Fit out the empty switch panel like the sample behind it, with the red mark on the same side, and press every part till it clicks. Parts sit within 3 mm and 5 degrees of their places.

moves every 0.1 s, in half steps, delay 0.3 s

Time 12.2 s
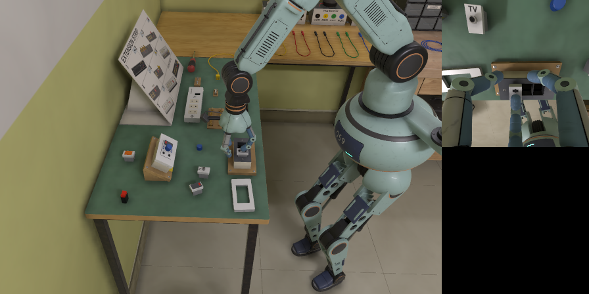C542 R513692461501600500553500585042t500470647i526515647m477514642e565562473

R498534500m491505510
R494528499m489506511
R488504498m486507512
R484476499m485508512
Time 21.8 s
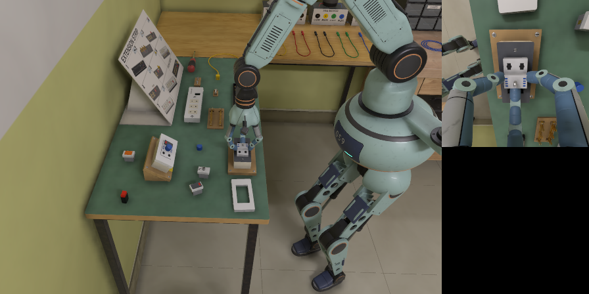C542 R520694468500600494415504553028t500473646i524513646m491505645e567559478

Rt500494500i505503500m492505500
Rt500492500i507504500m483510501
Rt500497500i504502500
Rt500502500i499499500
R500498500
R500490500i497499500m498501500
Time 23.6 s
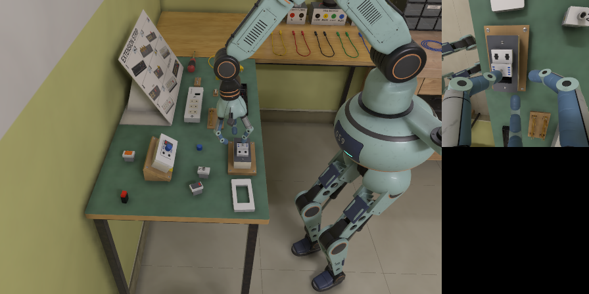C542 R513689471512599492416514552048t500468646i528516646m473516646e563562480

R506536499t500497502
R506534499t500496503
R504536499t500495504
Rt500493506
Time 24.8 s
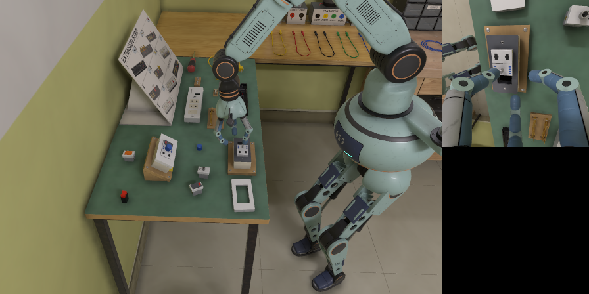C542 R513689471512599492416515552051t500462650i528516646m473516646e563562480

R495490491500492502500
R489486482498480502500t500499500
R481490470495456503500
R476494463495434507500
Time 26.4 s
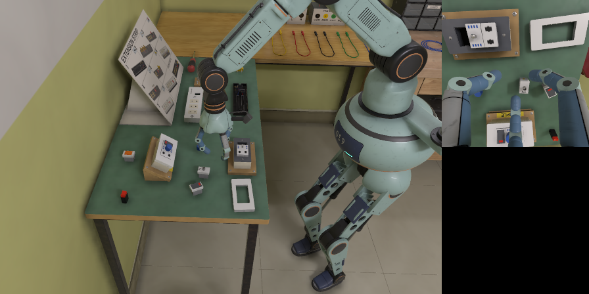C542 R500686450506600496458499409050t500467646i528516646m472517646e560568470

R483500471497414506500
R481500470497412506500
R479500470499412506500
R479500468499414506500
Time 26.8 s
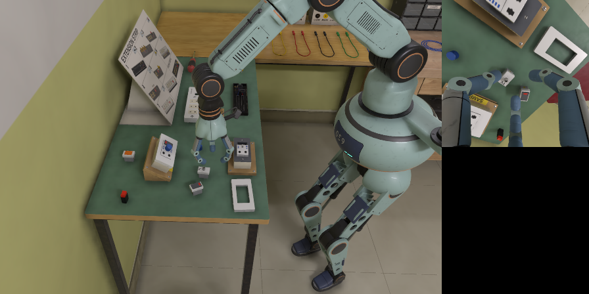C542 R495685444504600497521496402050t500467646i528516646m472517646e559571466

R480502464499414504500
R478504464499416504500
R474506461499420504500
R476512463500432502500
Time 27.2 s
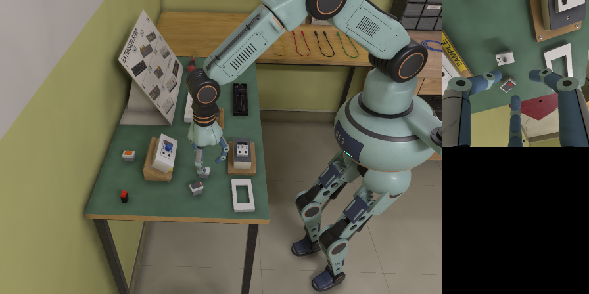C542 R491685438502600498571497430050t500467646i528516646m472517646e558574463

R482518475500456502500
R491518484500476502500
R497510493
hold
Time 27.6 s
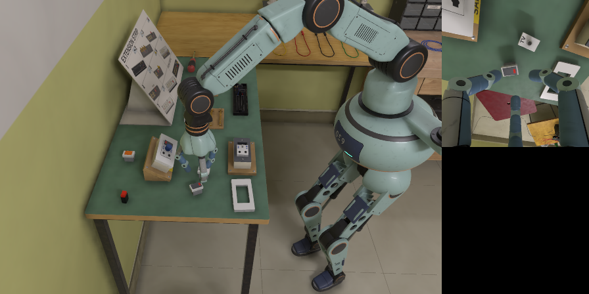C542 R486687429501600500599499485050t500467646i528516646m472517646e554582458

R500500500500500500500
hold
hold
R500520500500502500500
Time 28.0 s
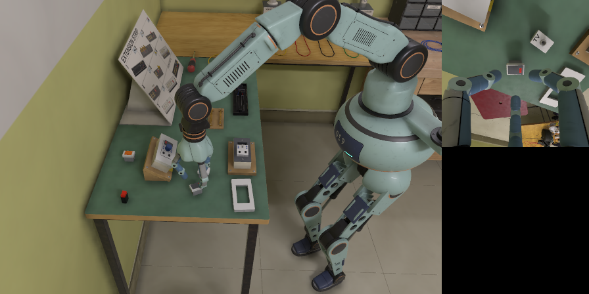C542 R485689428500600500600500491050t500467646i528516646m472517646e554583458

R500538500
R498546500500502500500
R498540500
R500532500
R500520500
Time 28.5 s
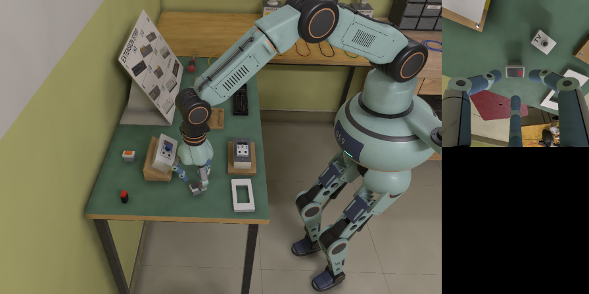C542 R485694428500600500600500491050t500467646i528516646m472517646e552587457

R500512500
hold
hold
hold
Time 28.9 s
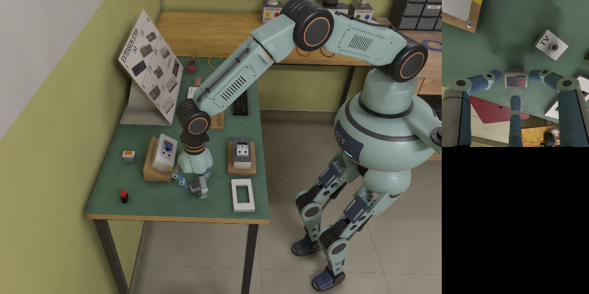C542 R485701428500600500600500490050t500467646i528516646m472517646e551590456

Rm503498501
hold
Rm503498501
Rm503498501
Rm504498500
Rm504497500
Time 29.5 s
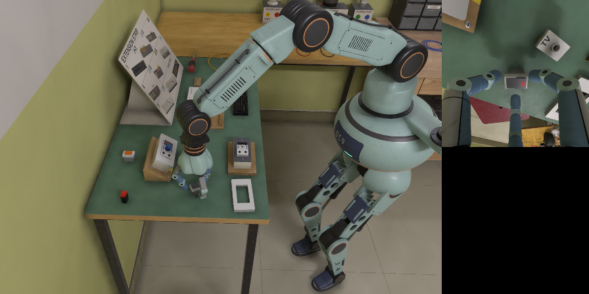C542 R485701428500600500600500490048t500467646i529516646m474515647e551590456

Rm505497499
Rm505497499
Rm505497499
Rm505497499
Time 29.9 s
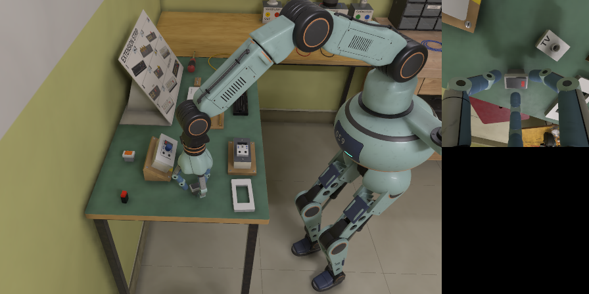C542 R485701428500600500600500490044t500467646i528516646m479512647e551590456

Rm503498500
Rm502499500
Rt500505500i495498500m504498500
Rt500511500i490495500m504498500
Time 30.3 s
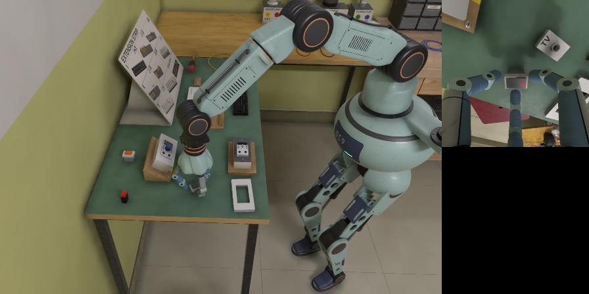C542 R485701428500600500600500490040t500467646i528516646m484509647e551590456

Rt500512500i490495500m504498500
Rt500503500i499499500
Rt500503498i495495497m506496497
Rt500508496i489490494m512493493
R500498500t500509496m511494493
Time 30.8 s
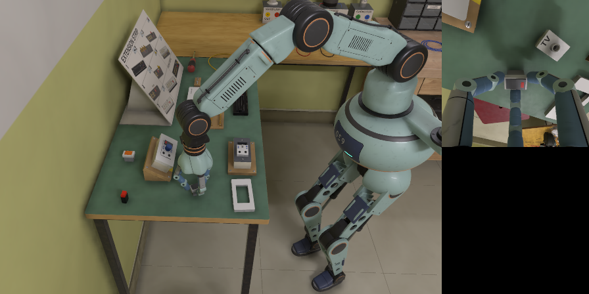C542 R485701428500600500600500490030t500473647i523515647m487507647e551590456

R500484500i489492495m509495495
R500466502500504500500
R503444505500516500500m507496496
R506430509500532500500
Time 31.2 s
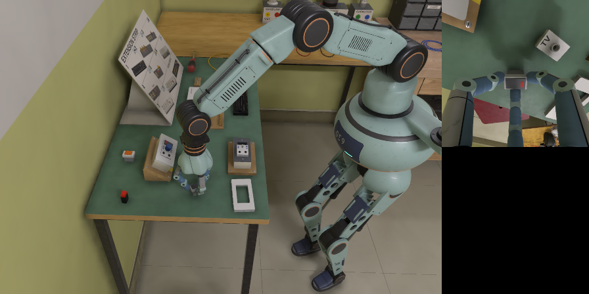C542 R485700428500600500600500490028t500473647i524514646m490506645e551589456

R517440521500554500500
R525458533500574500500t500509496i489491495m509495495
R528476537500582498500t500511496i487490494m510494494
R530486540500584498500t500512495i486489493m512494493
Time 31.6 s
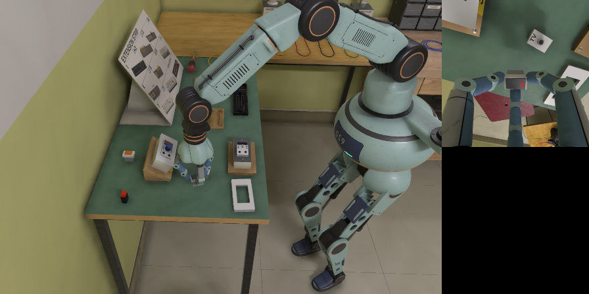C542 R485690429500600499597500478028t500473646i523514646m490506646e554582458

R528494537500586498500t500513495i485489492m512493493
R528498535500586498500
R526500535500584500500
R525500533500584500500
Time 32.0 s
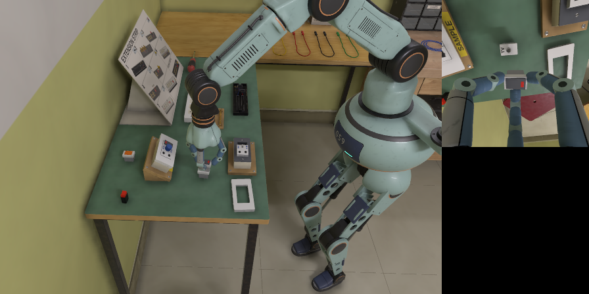C542 R492683437500600499563499422027t500473646i523514646m490506645e560571464

R525500533500584498500
R525500533500584498500
R523500532500584498500
R523498530500584498500i486488493m512494493
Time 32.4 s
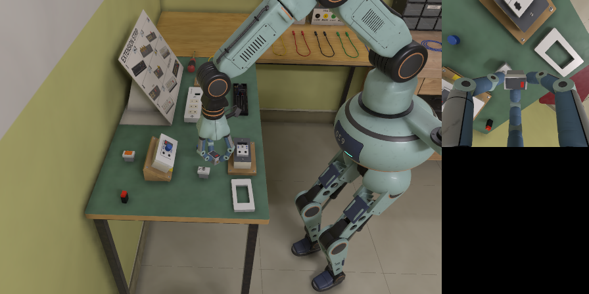C542 R498683445499600498504498400027t500473646i523514646m490506645e563566467

R525500531500584498500
R525500533500584498500
R525500533500586498500
R525498533500584498500
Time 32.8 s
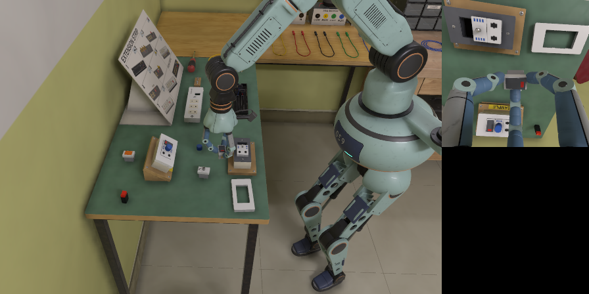C542 R502683451500600498451498413027t500473646i523514646m490506645e565563470

R526500535498584498500
R528500537498584498500
R531500540500586498500
R533500542500584498500
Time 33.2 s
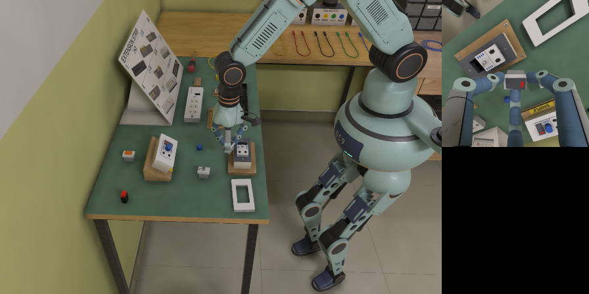C542 R508683458500600498409499459027t500473646i523514646m490506645e568559473

R535502545500578498500i486487493m511494494
R533506544500568498500
R525514533500544498500
R517520519500520498500
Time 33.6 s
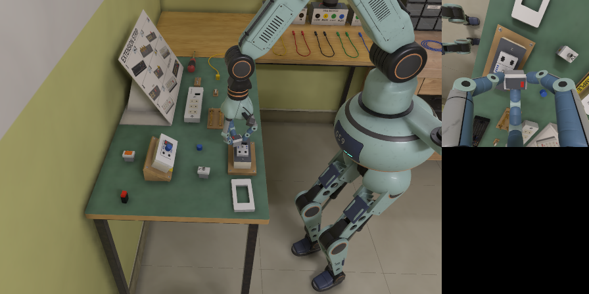C542 R515683468499600497404500528027t500473646i523514646m490506645e572554478

R507514507t500511495i487489493m508496496
Rt500509497i490490495m505498498
R500500500
hold
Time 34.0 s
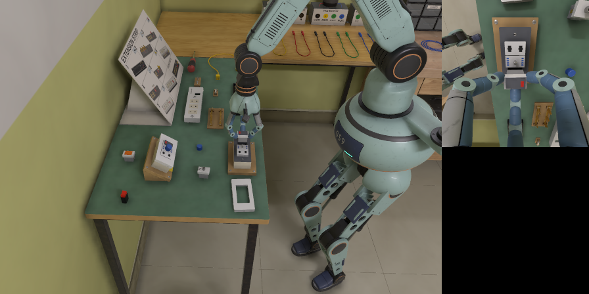C542 R520686474500600497415501553027t500473646i524513646m491506645e572554480

R500502500500500500500m505497497
R498504500502502500500
R496506499
R498508500
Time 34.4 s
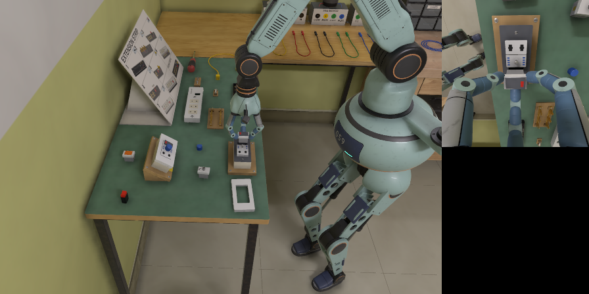C542 R520686474500600497415501553028t500473646i524513646m490506646e572554480

R500510500
R500512500t501510496i489490494m504498498
R500512500
R500512500
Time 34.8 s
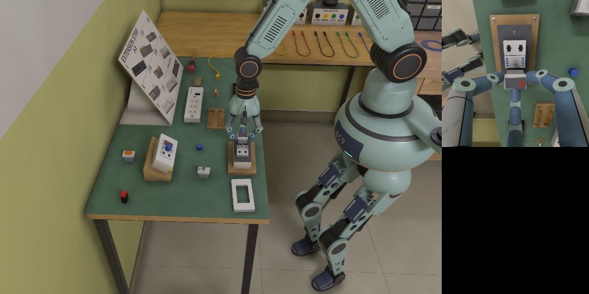C542 R520688474500600498416501554028t500473646i524513646m490506646e570555480

R500512500
R500512500
R500510500t501511496i488490495m505497498
R500510500i489490495m504498498
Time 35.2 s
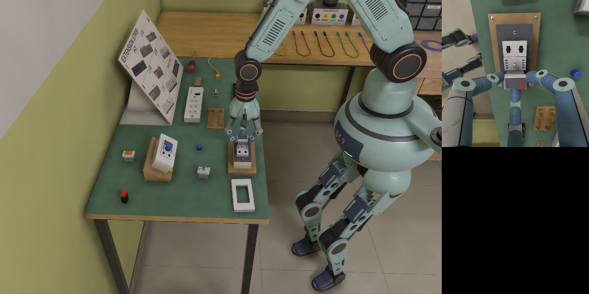C542 R520691474500600498416501554028t500473646i524513646m490506646e569557480

R500514500t501512496i488489494m506497497
R500514500t501513495i486488493m507496496
Rt501514494i485487492m509495495
hold
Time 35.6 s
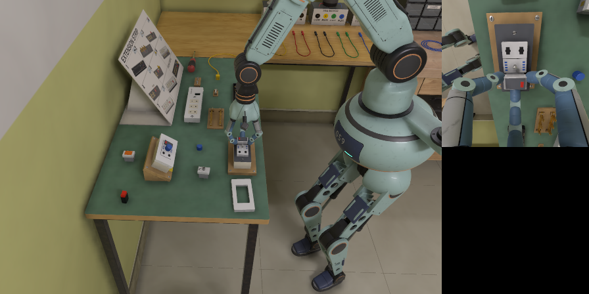C542 R520693474499600498416501554028t500473646i524513646m490506645e568558479

Rt501513495m508495496
Rt501513495i486487493
Rt500507498i492493497m504497498
Rt500501500i499499500m501500500
Rt500498500i502501500m498501500
Rt500496500i503502500m497502500
Rt500494500i505503500m490506500
Rt500494500i505503500m484509500
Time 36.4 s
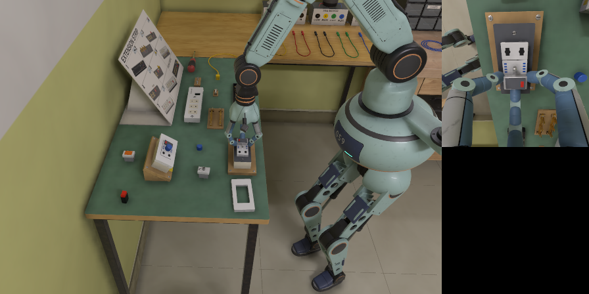C542 R520694474500600498416501554030t500472646i525514646m489506646e567558479

Rt500499500i502501500m486508501
Rt500502500i499499500
R500496500
R500488500
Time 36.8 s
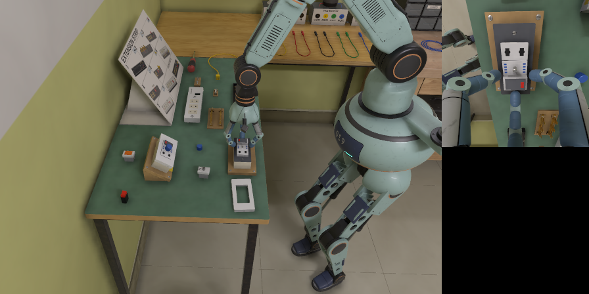C542 R520694474500600498416501554048t500466646i530517646m476514646e567559479

R502480502
R508474503
R515478505502500500500
R527488507
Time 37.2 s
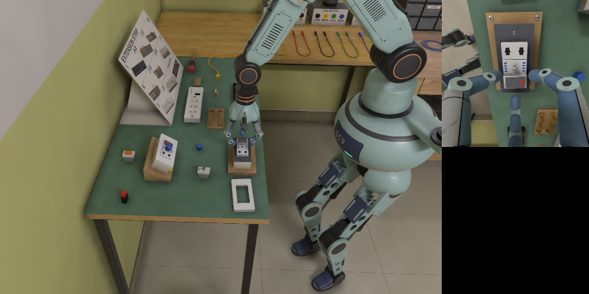C542 R520692474500600498416501554048t500468646i528516646m473516646e568557480

R531498510502500498500
R525502508
R515506505
R508512501
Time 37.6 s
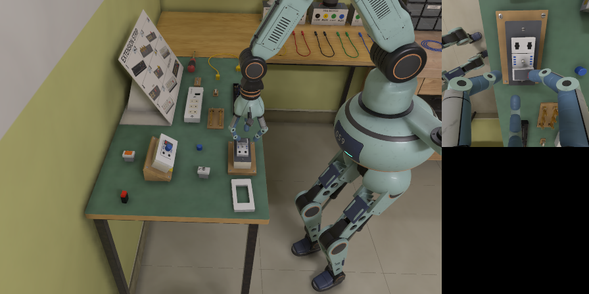C542 R525689475500600499416500554048t500468646i528516646m473516646e573553480

R502518500
R500522500i500501501
R500530500
R502538500i503502503
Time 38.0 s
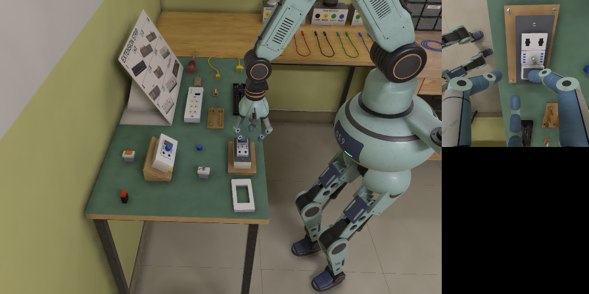C542 R527690476499600499416500554046t500468646i526515645m473516646e572554480

R504542501i505503505
R508542501i507505508
R510540502i509506510
Ri510506511
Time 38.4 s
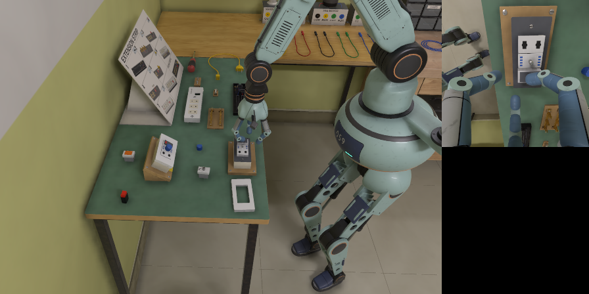C542 R525693475497600499416498554044t500468646i522513639m473516646e570555480

R509518504i512507512
R509486506i514508513
R507474505
R500484502i511506505
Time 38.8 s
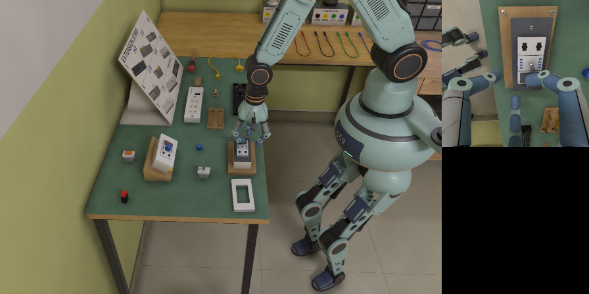C542 R526693475496600499416497554044t500468646i522513642m473516646e571555480

R500494500i501500499
Ri494496495
Ri493496495
R498496498t500491500i503502496m492505500
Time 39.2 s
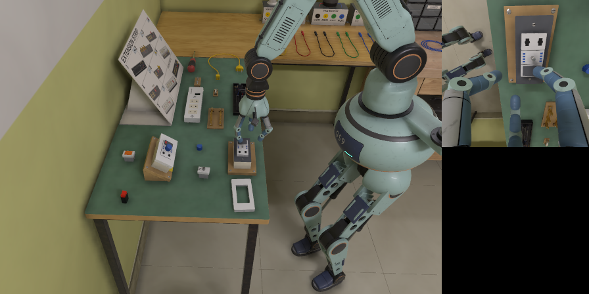C542 R527689476500600499416500554053t500468646i535520652m473516646e573553480

R498486489500494500500t500484500i512507498m486508500
R496480475500478500500
R494484454500452500500i508504500
R492492442500432500500
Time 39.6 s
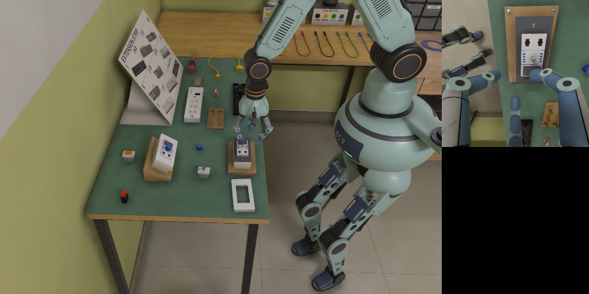C542 R527689475500600499416500554057t500463646i531518647m469518647e573553480

R492498442500420500500
R493500446500416500500
R493500450500416500500
R492500454498416500500
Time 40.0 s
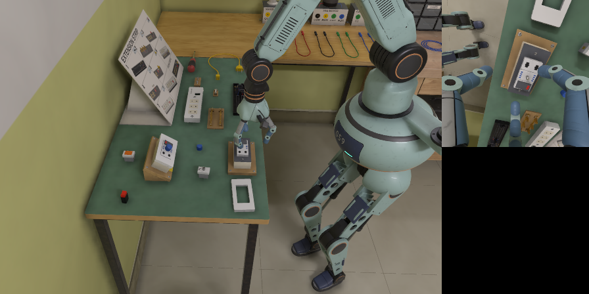C542 R525686464500600500400500509079t500452646i541524647m459524646e575553475

R494502454498416500500
R494502454498414500500
R496500457500414500500
R493500458500414500500
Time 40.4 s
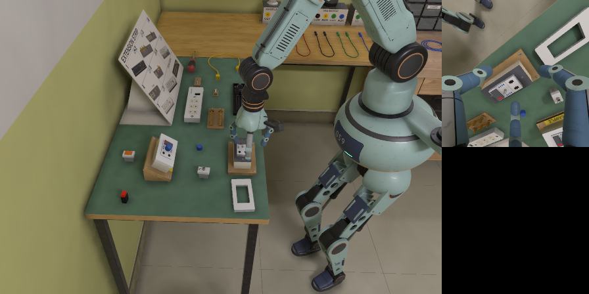C542 R523686453500600500415500447079t500452646i542524647m459524646e574554470

R493500458500414500500
R493500458498414500500
R494500456498414500500
R494500456500414500500
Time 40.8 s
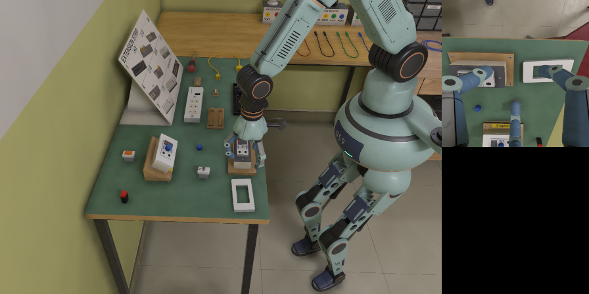C542 R522686444500600500464500407079t500452646i542524647m459524646e573556466

R494500452500414500500
R495502450498414500500
R493504448498416500500
R493510448500416500500
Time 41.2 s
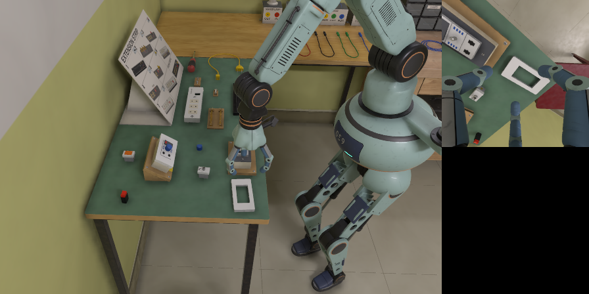C542 R521686435500600500520500402079t500452646i542524647m459524646e573558463

R493522450500422500500
R493532458498436500500
R496534477498462500500
R499528492500482502500
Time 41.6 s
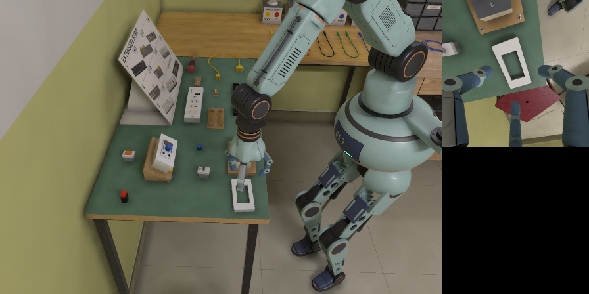C542 R519688423500600500579500438079t500452646i542524647m459524646e570564455

R500514498500494502500
hold
hold
R500518502
